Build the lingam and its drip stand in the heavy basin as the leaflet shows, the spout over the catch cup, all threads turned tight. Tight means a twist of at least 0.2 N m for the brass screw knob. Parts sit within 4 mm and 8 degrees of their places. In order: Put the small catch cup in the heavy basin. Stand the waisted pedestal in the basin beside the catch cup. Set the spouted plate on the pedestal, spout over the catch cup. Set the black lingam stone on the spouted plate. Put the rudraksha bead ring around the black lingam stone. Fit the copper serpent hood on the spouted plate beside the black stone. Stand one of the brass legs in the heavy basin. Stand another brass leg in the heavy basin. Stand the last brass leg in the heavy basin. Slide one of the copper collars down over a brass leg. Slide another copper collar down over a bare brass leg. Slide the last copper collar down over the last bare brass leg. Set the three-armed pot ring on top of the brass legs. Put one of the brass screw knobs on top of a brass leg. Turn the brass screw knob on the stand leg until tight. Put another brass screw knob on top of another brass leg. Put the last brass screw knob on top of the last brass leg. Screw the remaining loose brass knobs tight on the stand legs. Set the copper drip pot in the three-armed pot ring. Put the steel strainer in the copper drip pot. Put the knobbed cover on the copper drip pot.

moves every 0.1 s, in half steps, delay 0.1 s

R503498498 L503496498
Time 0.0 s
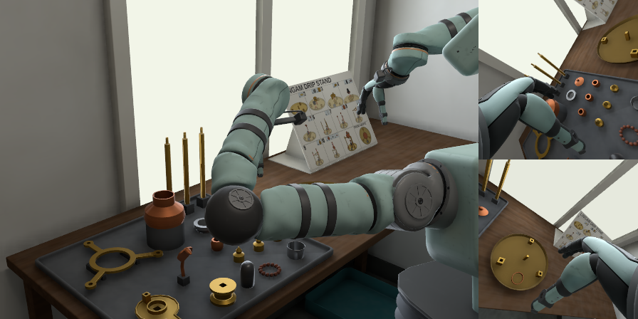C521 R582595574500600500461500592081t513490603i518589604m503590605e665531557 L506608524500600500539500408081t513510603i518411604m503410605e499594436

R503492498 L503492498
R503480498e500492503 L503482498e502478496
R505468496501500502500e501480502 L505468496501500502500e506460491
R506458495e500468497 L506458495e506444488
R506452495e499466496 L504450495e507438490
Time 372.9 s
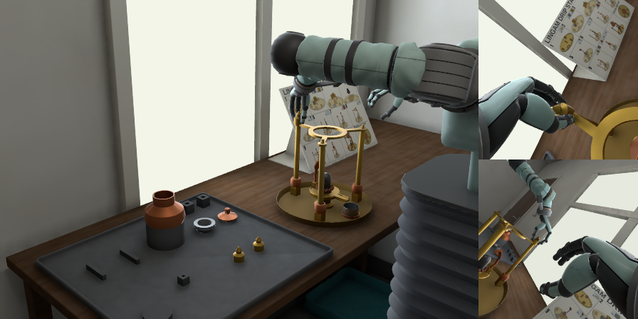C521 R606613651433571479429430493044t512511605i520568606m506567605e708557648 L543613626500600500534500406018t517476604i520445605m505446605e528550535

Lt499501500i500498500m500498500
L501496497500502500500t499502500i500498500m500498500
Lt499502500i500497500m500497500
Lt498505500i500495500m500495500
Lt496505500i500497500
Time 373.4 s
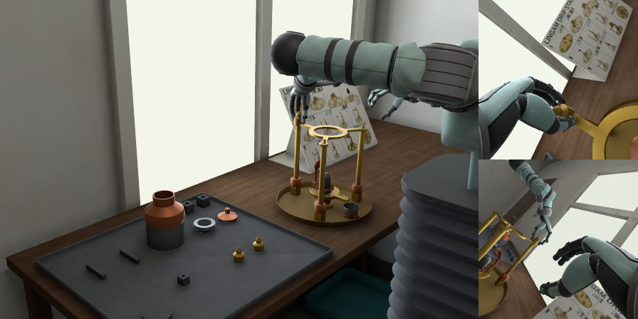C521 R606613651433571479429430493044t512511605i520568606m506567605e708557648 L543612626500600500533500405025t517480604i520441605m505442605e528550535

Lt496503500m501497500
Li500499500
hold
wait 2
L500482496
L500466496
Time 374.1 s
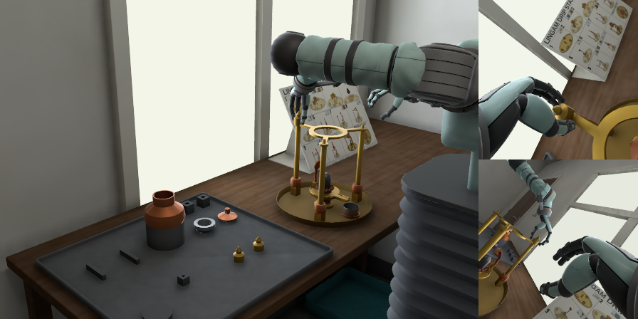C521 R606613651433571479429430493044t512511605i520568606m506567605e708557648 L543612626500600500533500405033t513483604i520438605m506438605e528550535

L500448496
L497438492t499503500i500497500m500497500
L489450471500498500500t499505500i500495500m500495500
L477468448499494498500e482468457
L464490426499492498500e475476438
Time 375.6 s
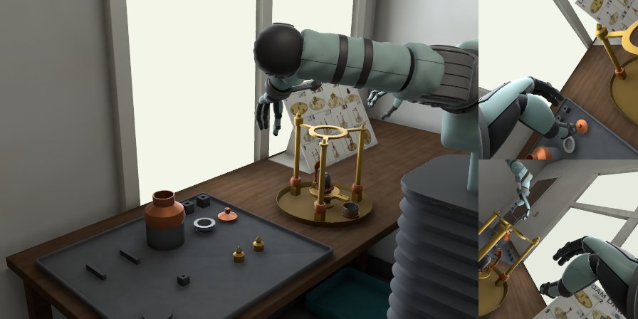C521 R606613651433571479429430493044t512511605i520568606m506567605e708557648 L518605576500600501552500414042t512488604i520433605m506433605e519540484

L467542414498488501500
L475560428499488498500e511512455
L487576442499488498500e504522473
L496588457498488501500e496540490
L505594466498488501500e495550503
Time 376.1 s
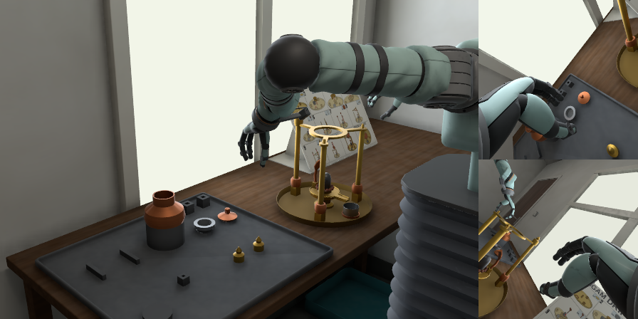C521 R605613651433571479429430493044t512511605i520568606m506567605e708557648 L510619555501600500561500421042t512488604i520433605m506433605e522543469

L508594471500490500500e494554506
L508592476501490502500e495558508
L509586477501492502500e497556507
L508572479500492500500
L505560482500494500500
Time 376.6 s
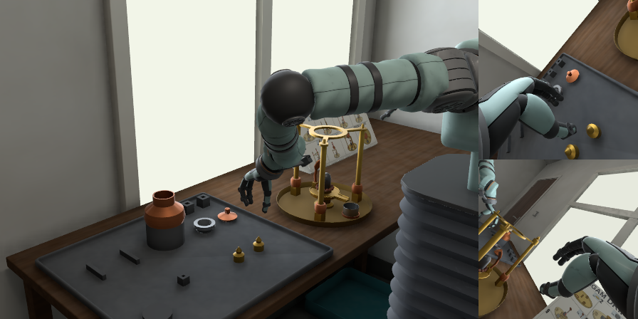C521 R605613651433571479428430493044t512511605i520568606m506567605e708557648 L511646547500600500568500427042t512488604i520433605m506433605e521558470

L506546487501496502500
L505532490501496502500
L503520493
L502508496
hold
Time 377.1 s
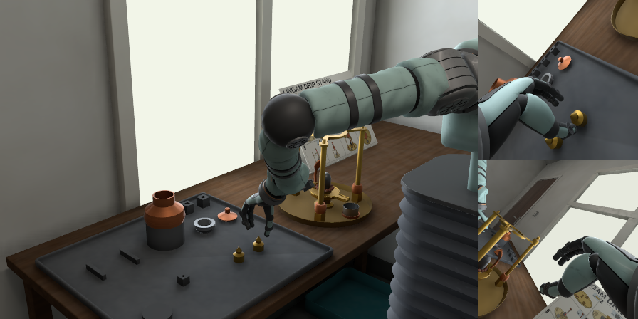C521 R605613651433571479429430493044t512511605i520568606m506567605e708557648 L512658544500600500572500430042t512488604i520433605m506433605e522567470

hold
hold
hold
L500498500
L501498502
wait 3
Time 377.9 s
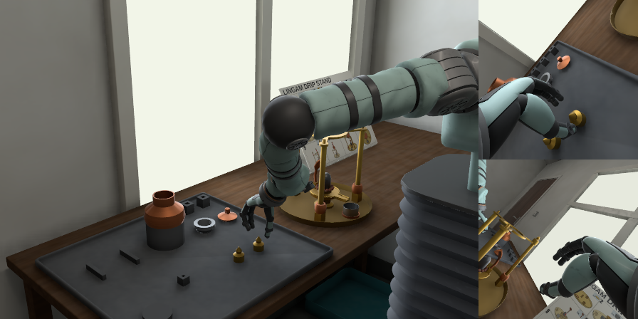C521 R605613651433571479429430493044t512511605i520568606m506567605e708557648 L512659544500600500571500430042t512488604i520433605m506433605e522567471

L501510497
L501524497
L500530500
L502532499t500497500i500502500m500502500
L502528499t500495500i500505500m500505500
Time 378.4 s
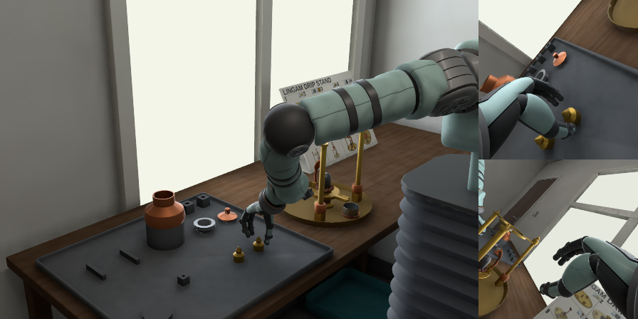C521 R605613651433571479428430493044t512511605i520568606m506567605e708557648 L512664544500600500571500430042t512488604i520433605m506433605e522571472

L503522498t500495500
L501510497t500495500i500504500m500504500
Lt500496500i500504500m500504500
Lt500496500i500504500m500504500
Lt500496500i500504500m500504500
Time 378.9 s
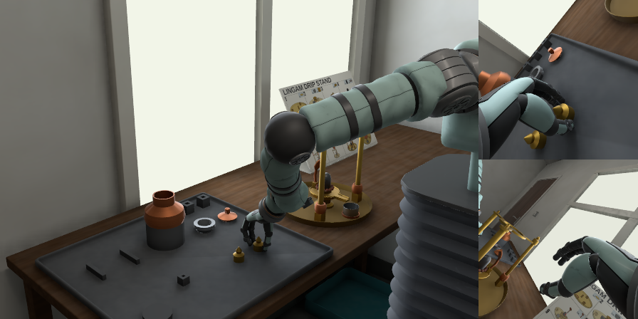C521 R605613651433571479429430493044t512511605i520568606m506567605e708557648 L512669544500600500572500430029t513482605i520440605m506440605e523575473

Lt500495500i500504500m500504500
Lt500501500i500504501m500504501
Li500504500m500504500
Lt500497500i500500499m500501500
Lt501490498i500502499m500502498
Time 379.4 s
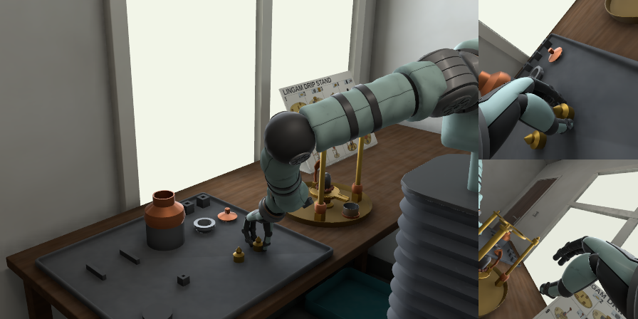C521 R605613651433571479429430493044t512511605i520568606m506567605e708557648 L512668544500600500571500430023t512481605i520445605m506445606e523575473

Lt501485497i499503499m500504498
Lt501486496i499506499m499506498
Lt501487496i499507498
L502494499i499508498m499507498
L502482499
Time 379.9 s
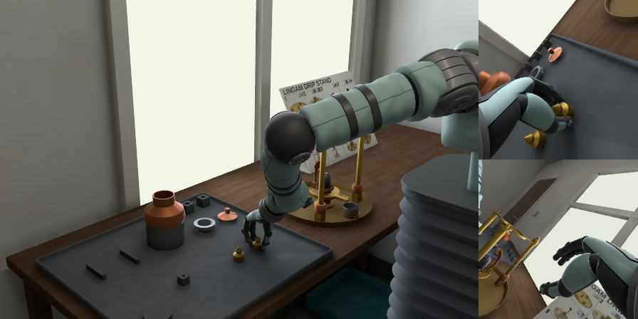C521 R605613651433571479429430493044t512511605i520568606m506567605e708557648 L512668544500600500571500430019t513477604i520444605m505445605e523575473

L500464500e493472500
L498442501
L500424504
L500408512499504498500
L500398519499506498500
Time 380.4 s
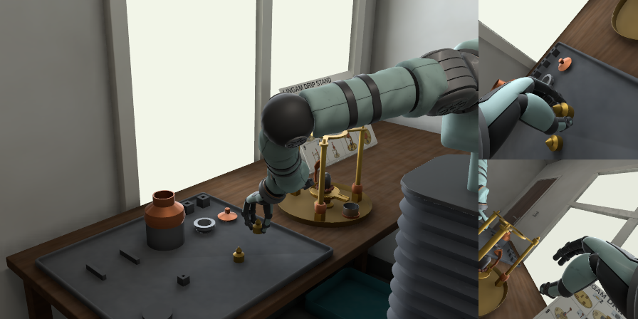C521 R605613651433571479429430493044t512511605i520568606m506567605e708557648 L512654545500600500571500430019t513477604i520445605m505446605e521566471

L502394525500506500500
L501392528500508500500e499432503
L501392531500508500500
L503392531500508500500t500487497
L506394532499508498500
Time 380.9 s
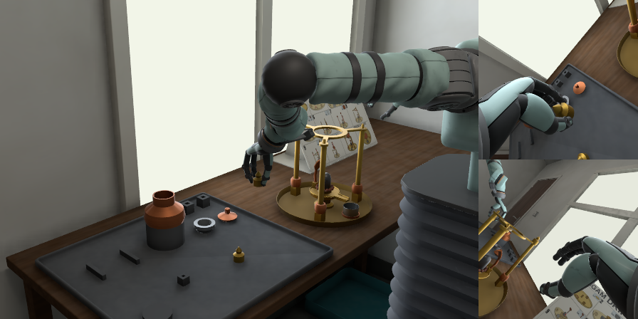C521 R605613651433571479429430493044t512511605i520568606m506567605e708557648 L512626553500600500566500425019t513477604i520445605m505446605e521548469

L511398536499508498500
L529410546500508500500
L549426554500510500500
L568452561500510500500
L579476564500508500500e484490575
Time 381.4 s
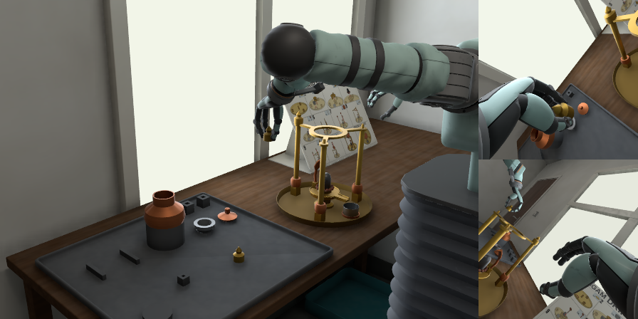C521 R605613651433571479429430493044t512511605i520568606m506567605e708557648 L520603566500600499560500420019t512477604i520445605m505446605e521538474

L586488564502508499500
L588494563502508499500
L588496563500508500500
L588498560500508500500
L588496560502508499500
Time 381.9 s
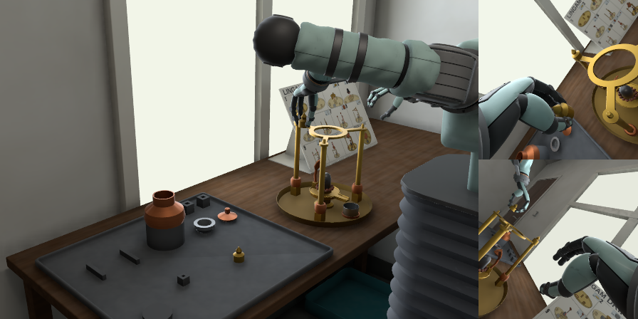C521 R605613651433571479428430493044t512511605i520568606m506567605e708557648 L544601584500600499554499416019t512477604i520445605m505446605e518538499

L586496561502508499500
L586498561502508499500
L586496561503508501500
L584496558501508502500
L580496555502506499500
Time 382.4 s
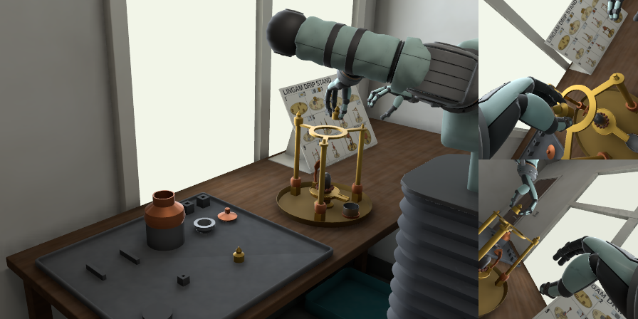C521 R606613651433571479429430493044t512511605i520568606m506567605e708557648 L568601602500600499547500412019t512477604i520445605m505446605e525538528

L568500547502506499500
L555506538
L543516530502502499500
L533526522502502499500
L520524513
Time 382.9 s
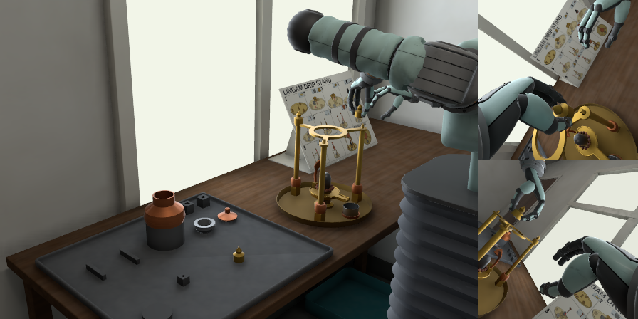C521 R606613651433571479429430493044t512511605i520568606m506567605e708557648 L584604614500600499544499410019t512477604i520445605m505446605e537540546

L512516507
L507506500
hold
hold
hold
L499498498
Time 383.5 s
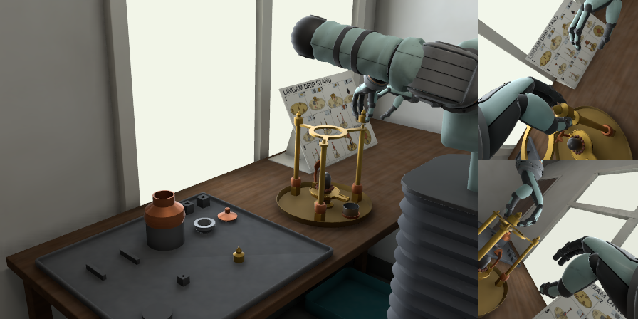C521 R606613651433571479429430493044t512511605i520568606m506567605e708557648 L587608615500600500544500410019t512477604i520445605m505446605e540543549

hold
L500498496t500487496m501505498
L500500496
L500502496
L501502497
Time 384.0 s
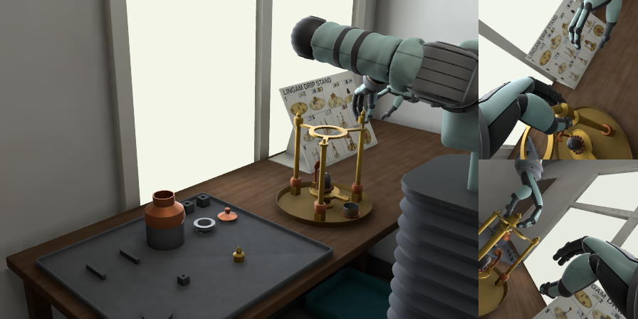C521 R606613651433571479429430493044t512511605i520568606m506567605e708557648 L587609615500600500544500410019t512477604i520445605m506445605e540544549

L501502497
L501502497
L501500497
hold
hold
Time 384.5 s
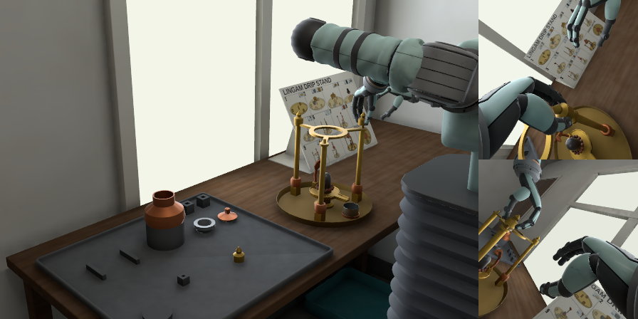C521 R606613651433571479429430493044t512511605i520568606m506567605e708557648 L587610615500600500544500410019t511477604i520445605m506445605e540545550

hold
hold
L500498496
hold
L500496496
Lt502487497i499508498
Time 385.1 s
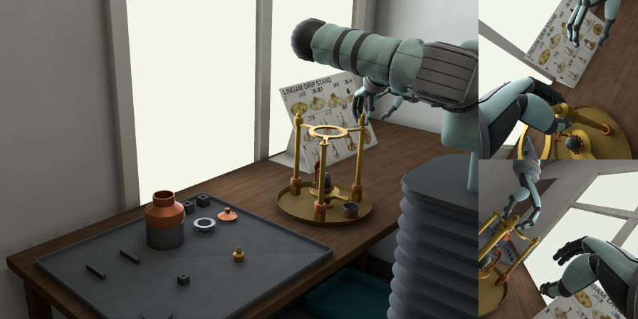C521 R606613651433571479429430493044t512511605i520568606m506567605e708557648 L587610615500600500544500410019t511477604i520445605m506445605e540545550

hold
hold
L501500497
L501504497500504500500
L500504496500528500500e487510487
L500500496500554500500t502488497
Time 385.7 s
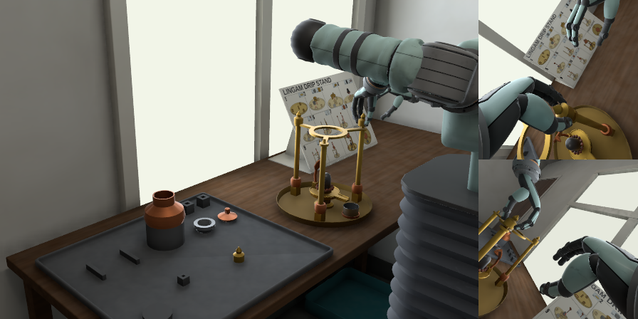C521 R606613651433571479429430493044t512511605i520568606m506567605e708557648 L587611615500600500542500409019t512477604i520446605m506445605e540546549

L500498496500576500500
L500498496499590498500t501491498i499505498m500503499
L498498497501584497500t500497500i500502500m500501500
L499498498503568498500t499500500i500499500m500499500
L501496497502538499500t499501500i500499500m500498500
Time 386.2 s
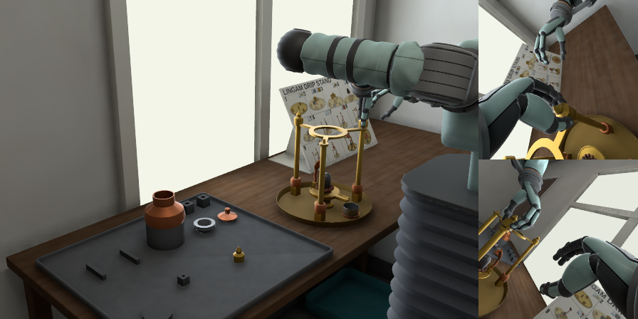C521 R605613651433571479429430493044t512511605i520568606m506567605e708557648 L587611615500600499476499403020t513478605i520445605m506446605e531550540

L501496497500512500500t499502500i500498500m500497500
Lt500502500i500498500m500497500
Lt500504500i500495500m500495500
hold
Lm500497500
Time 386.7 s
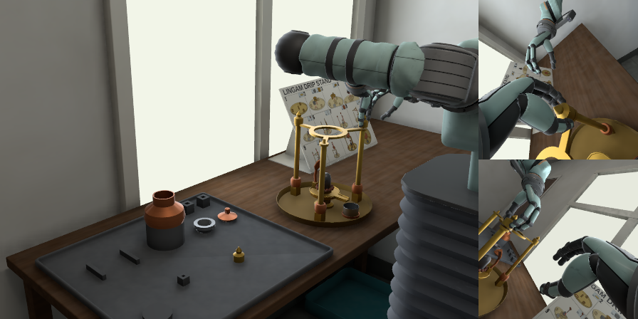C521 R606613651433571479429430493044t512511605i520568606m506567605e708557648 L587611615500600500459500409027t512481605i520442605m506442605e531550539

L501494497
L501482497
L501468497
L500450496
L495438492t500501500i500498500m499498500
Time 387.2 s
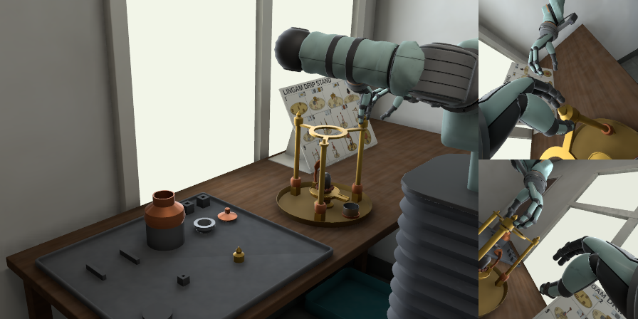C521 R606613651433571479429430493044t512511605i520568606m506567605e708557648 L587608615500600500459500409032t512483605i520439605m506439605e531548539

L476448477500492500500t500505500i500495500m499495500
L454468461500484500500m500495500
L435490447500480500500
L424504437500476500500
L419508433499472498500
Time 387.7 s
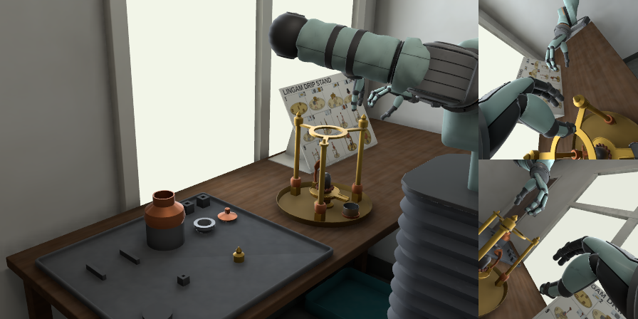C521 R606613651433571479429430493044t512511605i520568606m506567605e708557648 L577598608500600500469500405041t512487605i520434605m505434605e525540528

L419508433499472498500
L419510433498474501500
L419510433498474501500
L420510435498472501500
L420510435498472501500
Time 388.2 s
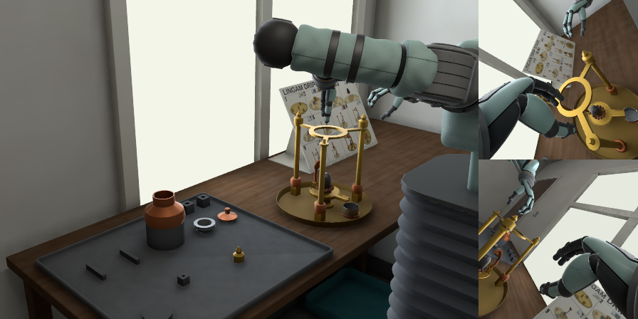C521 R606613651433571479429430493044t512511605i520568606m506567605e708557648 L555600590500600501494501400042t512488605i520434605m506433605e518540503

L419508433498474501500
L419508433500474500500
L420508435500472500500
L420508435498472501500e516488433
L420508435498474501500
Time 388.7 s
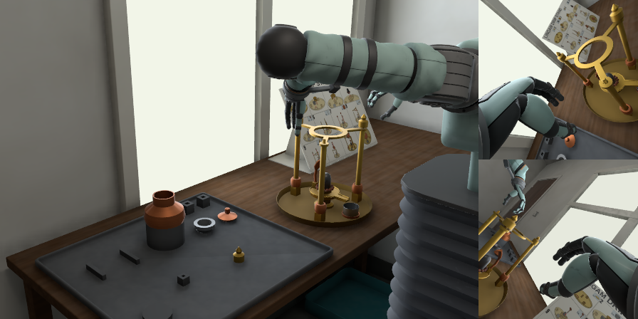C521 R605613651433571479429430493044t512511605i520568606m506567605e708557648 L532603572501600501520500402042t512488605i520434605m506433605e520540480

L419508436498474501500
L420510435498472501500
L423512435500472500500
L427520435500474500500
L433534436498474501500
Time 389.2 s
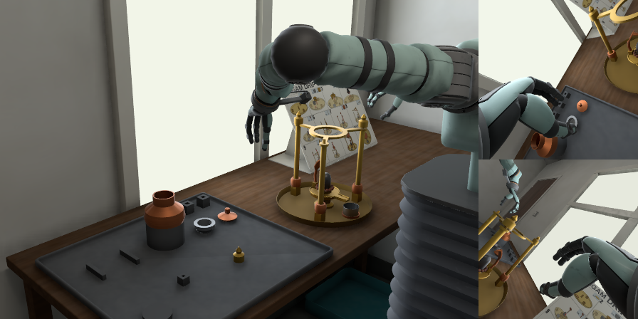C521 R605613651433571479429430493044t512511605i520568606m506567605e708557648 L510607555501600500545500411042t512488605i520434605m506433605e525538464

L449556442499476503500
L466574451501478502500
L484588460500484500500
L499594469500488500500
L507594474501488502500
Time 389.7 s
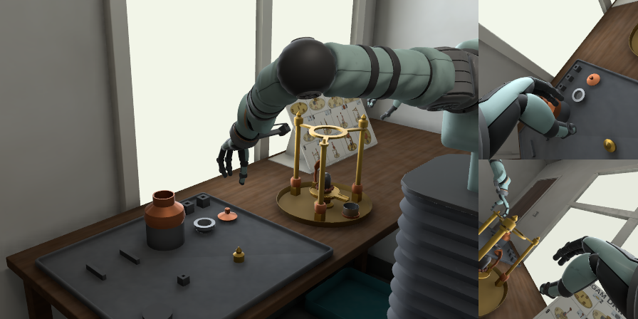C521 R605613651433571479429430493044t512511605i520568606m506567605e708557648 L497625540501600500563499422042t512488605i520434605m506433605e526543459

L510594475499490503500
L509586477498492501500e491552513
L509576480500492500500e495548510
L508560483501494502500e499544506
L507548486501494502500
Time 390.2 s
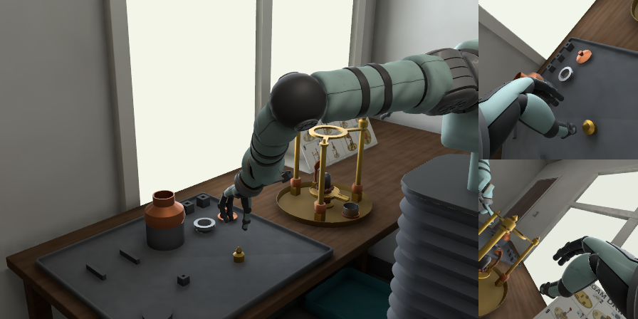C521 R605613651433571479428430493044t512511605i520568606m506567605e708557648 L499650534501600500569499428042t512488605i520434605m506433605e524557462

L505534490
L503520493500498500500
hold
L502500499
hold
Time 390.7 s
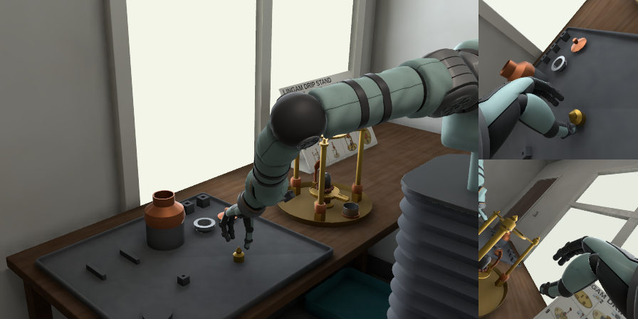C521 R605613651433571479428430493044t512511605i520568606m506567605e708557648 L500659531500600500572500430042t512488605i520434605m506433605e525564462

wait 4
L501496502
hold
hold
hold
L502510499
L502524499
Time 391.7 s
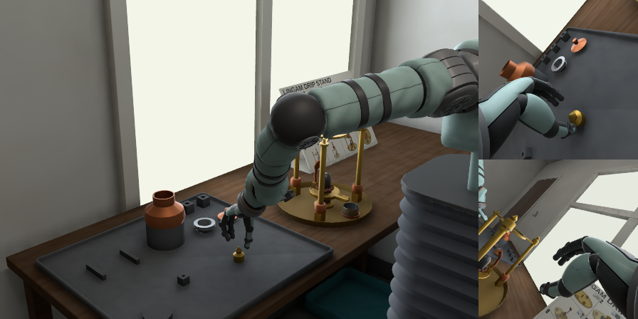C521 R605613651433571479429430493044t512511605i520568606m506567605e708557648 L500659532500600500572500430042t512488605i520434605m506433605e525564462

L502530499
L502532496t500495500i500503500m500503500
L503528498t500493500i500505500m500505500
L502520499i500505500m500505500
L502510499t500494500i500505500m500505500
